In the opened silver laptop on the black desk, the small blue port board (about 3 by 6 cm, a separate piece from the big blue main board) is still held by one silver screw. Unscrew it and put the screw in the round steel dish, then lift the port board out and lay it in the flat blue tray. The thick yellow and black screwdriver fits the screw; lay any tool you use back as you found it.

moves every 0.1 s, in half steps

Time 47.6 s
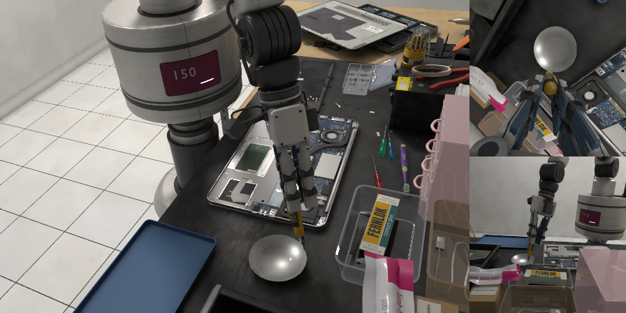C539 R517622377513595471487530594020e485500445

hold
R502502501
R502502501
R504502500
R504502500
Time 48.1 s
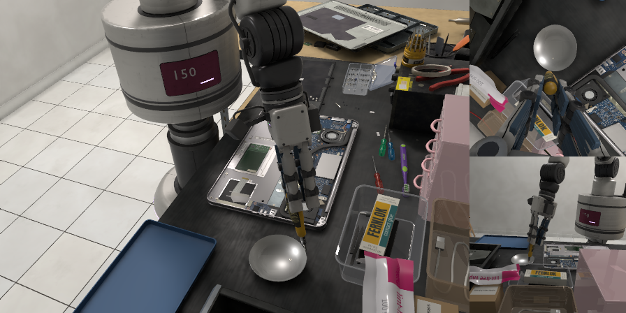C539 R517623377513595471487531594020e485500445

R504502500
hold
R502500501
hold
hold
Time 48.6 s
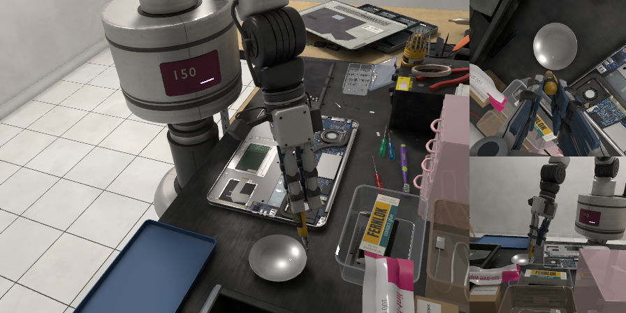C539 R518623377513595471487531594020e486501445

hold
R504486500500504500507
R510474503501512498500
R514472511500528496500
R516480519500546496500
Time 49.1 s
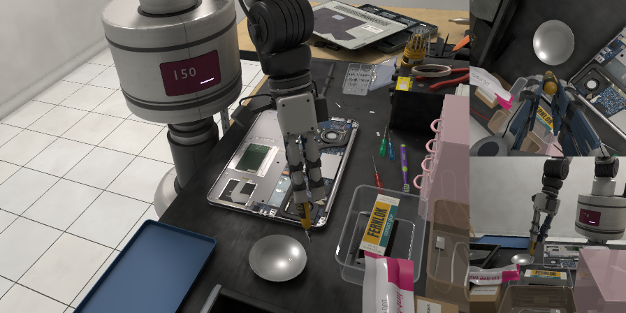C539 R520618379511595469502531595021e487498448

R520486524499554495500
R522490525498558492500
R522492525497560489500
R522494525496560491500
R523496528495564490500
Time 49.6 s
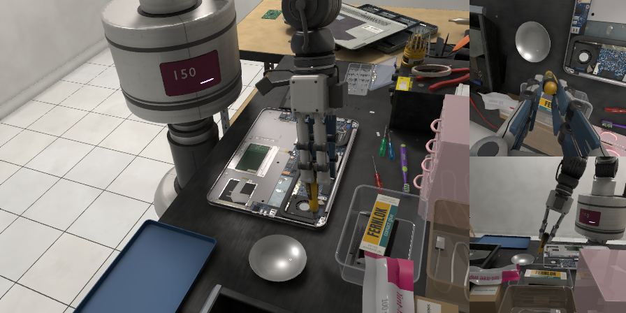C539 R526616386499593464553531579021e494495454

R526498530492568486500
R527500533489572484500
R529504534489574484500
R530506535485578482500
R534508537481584481500
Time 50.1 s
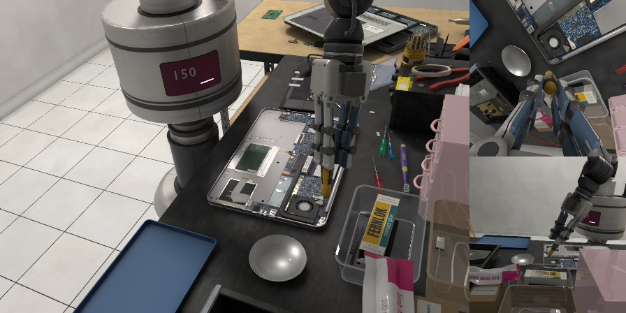C539 R534616394486589458594526523021e504497460

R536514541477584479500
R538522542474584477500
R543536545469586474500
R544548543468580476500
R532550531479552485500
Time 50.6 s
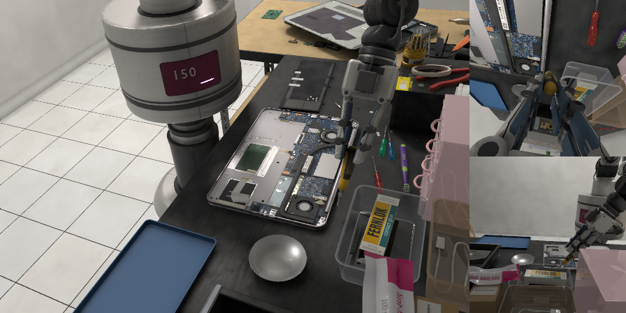C539 R545625406469582452586502448021e519509467

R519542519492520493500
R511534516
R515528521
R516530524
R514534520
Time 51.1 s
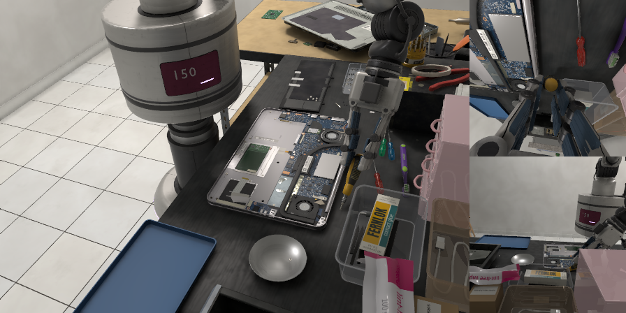C539 R549634411468582452583500445021e524518469

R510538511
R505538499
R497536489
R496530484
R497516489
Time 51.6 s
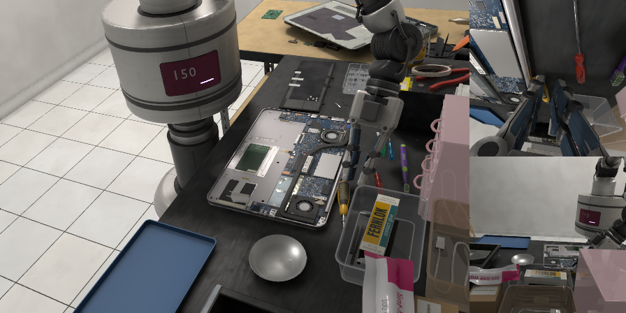C539 R549643410468582452583500445017e526526468

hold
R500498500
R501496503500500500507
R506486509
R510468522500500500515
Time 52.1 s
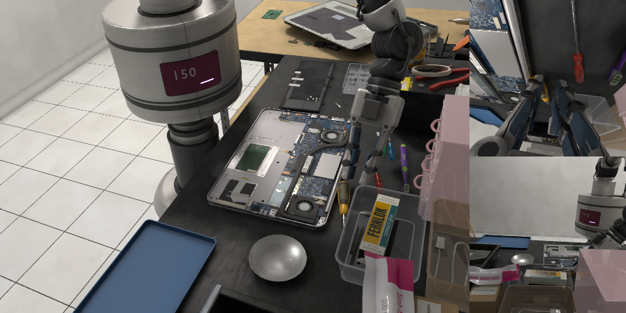C539 R550641411469582452584500445025e526526468

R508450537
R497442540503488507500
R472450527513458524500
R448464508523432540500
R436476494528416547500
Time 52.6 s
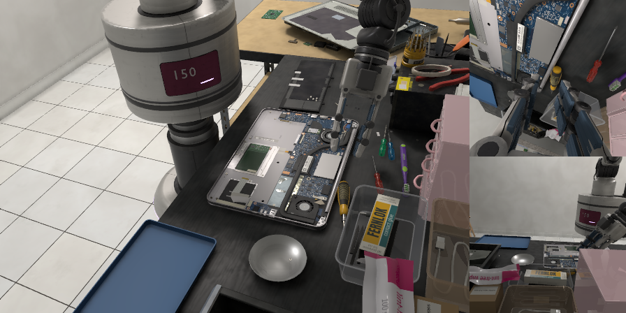C539 R545630418470581450594518471032e523511473

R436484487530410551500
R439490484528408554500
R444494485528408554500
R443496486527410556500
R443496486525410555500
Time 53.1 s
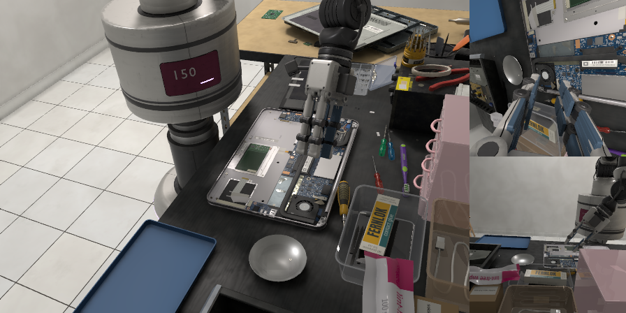C539 R527627413474581447554558561032e516502469

R442500488524410557500
R444502487524410557500
R444504487524410557500
R443506486523410558500
R438512486520412559500
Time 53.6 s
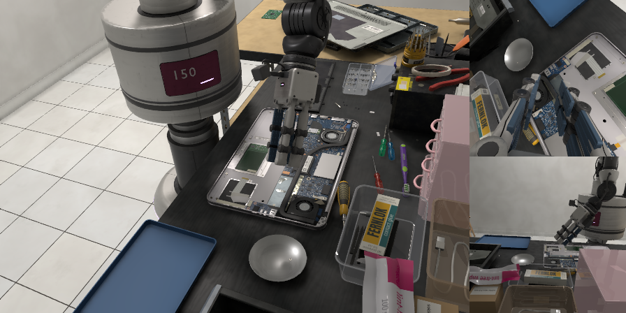C539 R512628410477580444458544580032e509499464

R437518485520412559500
R437522485519414558500
R443524482515426549500
R461524479510454530500
R478520478505478515500
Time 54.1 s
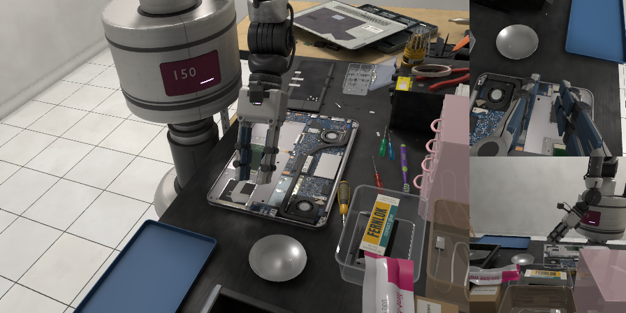C539 R498634405480579442409507540032e502502454

hold
hold
hold
R500500500
R499506495
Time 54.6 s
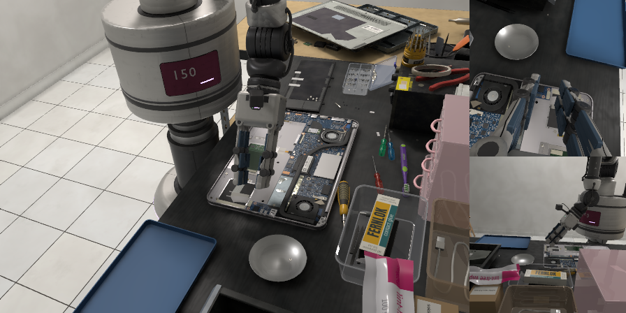C539 R497635404480579441408505538032e501503453

R497518486
R495528478
R495532478
R496528484
R498522492
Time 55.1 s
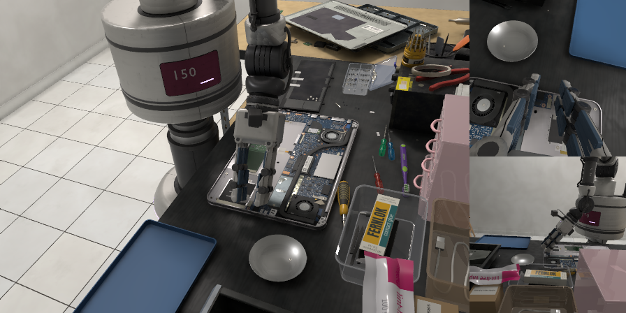C539 R496642399480579441408505539032e501510449

R499514495
hold
hold
R500504500500500500490
R500504500
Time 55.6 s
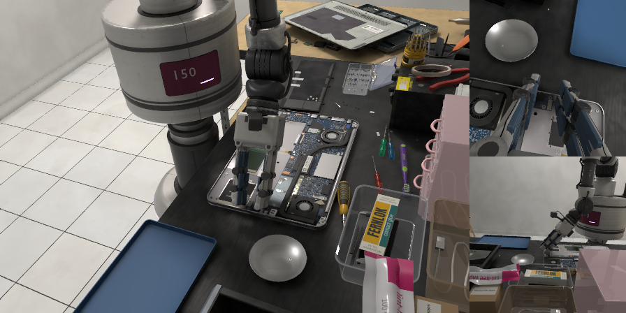C539 R496643399480578441408505539032e501512448

hold
hold
R500502500500500500497
hold
hold
R501498498501502498500
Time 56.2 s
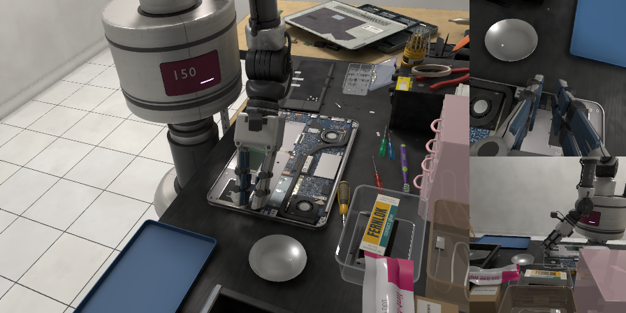C539 R496643399480578441408505539021e501512448

R501496498501504498511
R501496498
hold
hold
hold
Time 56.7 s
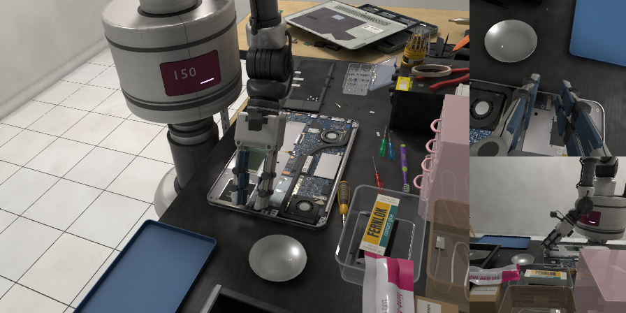C539 R496643399479579442409506540033e501511448

R500504500
R500508500499500502489
hold
hold
hold
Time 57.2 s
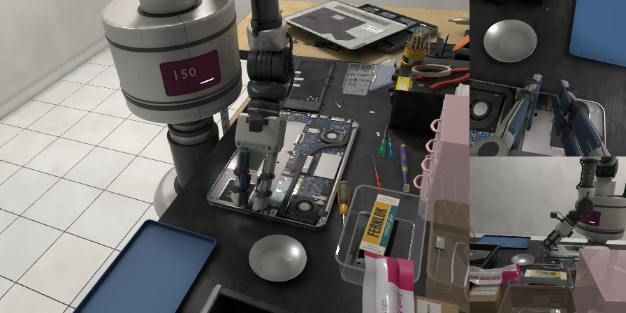C539 R496643398478578441409505540026e501512448

hold
hold
R499502502501500498495
hold
hold
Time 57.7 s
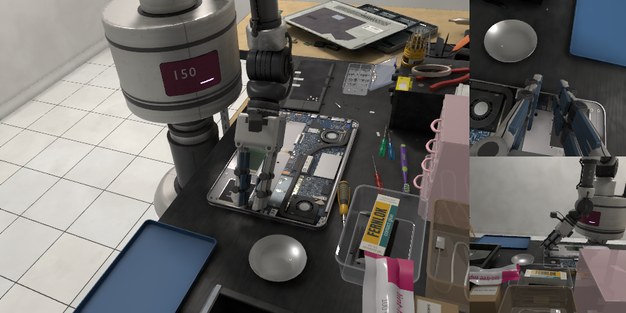C539 R496643398479578442409506540025e501512448

hold
hold
R500496500
R500488500
R495472497
R485460491
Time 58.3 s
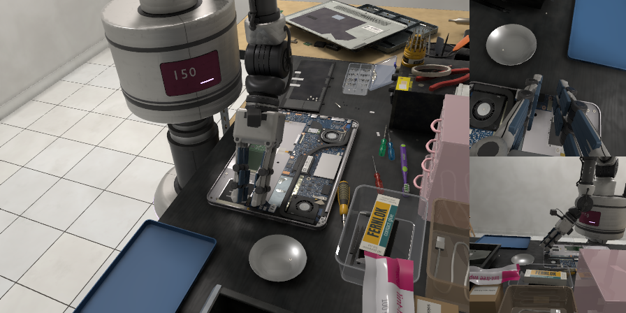C539 R495639398479579442409506540025e500509448

R461466476
R437476462
R420488454
R412496452
R410500448
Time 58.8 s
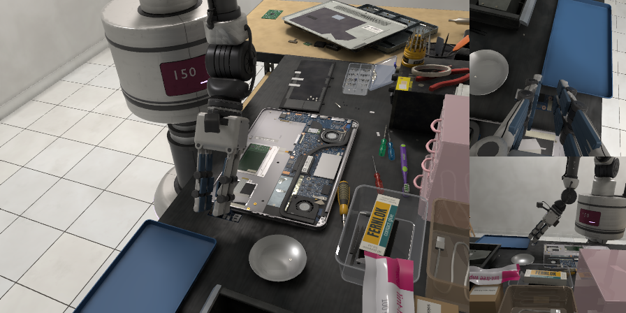C539 R476635387479579442409506540025e485504442

R412502449
R412502449
R413504450
R427516458
R444530469
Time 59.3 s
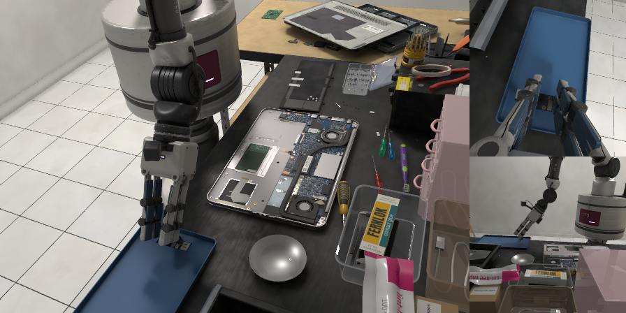C539 R454638374479579442409506540025e466507435

R466534479
R481528489
R491516495
hold
hold
hold
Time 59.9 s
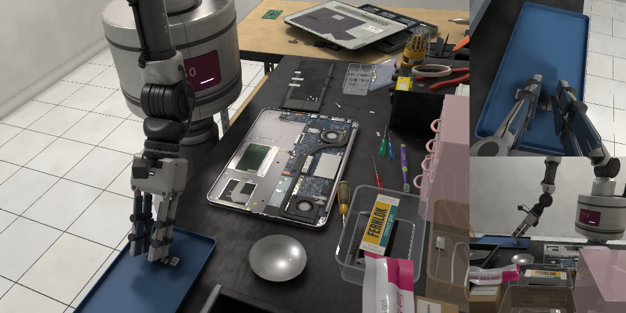C539 R451643372479579442409505540025e462513432

hold
R502504501
R500510500
R500512500
R500510500500500500510
R500506500500500500507
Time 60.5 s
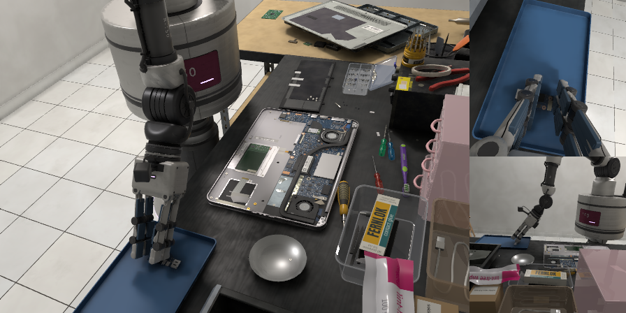C539 R451645372479579442409505540025e462515431

hold
hold
hold
hold
R502480504
R502458508500500500507
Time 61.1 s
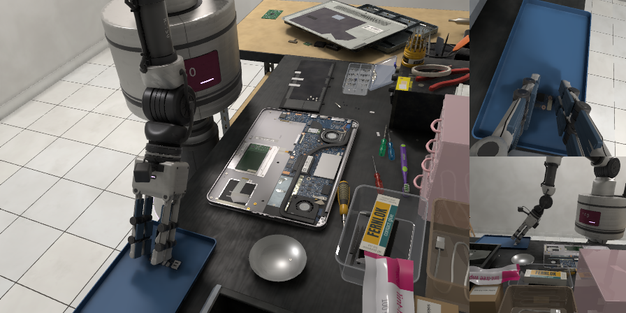C539 R451644372479579442409505540032e462514432

R505440515
R508432521500500500517
R511424525
R510418530502502501516
R512418531
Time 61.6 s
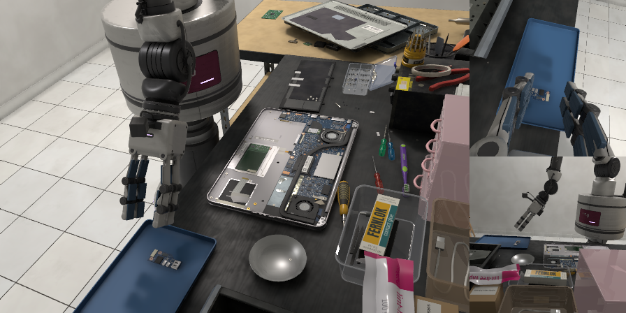C539 R453625378479579442409505541053e463496441

R511422528500500500500
R506452518
R501484505
hold
hold
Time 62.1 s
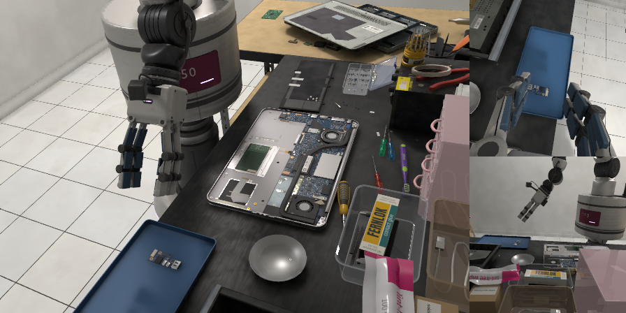C539 R454614382479579442409505540060e463487449

hold
R500500500
hold
hold
hold
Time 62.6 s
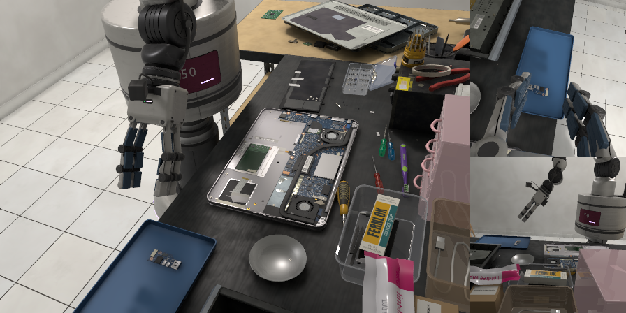C539 R454614382479579442409505541060e463487449

hold
hold
hold
hold
hold
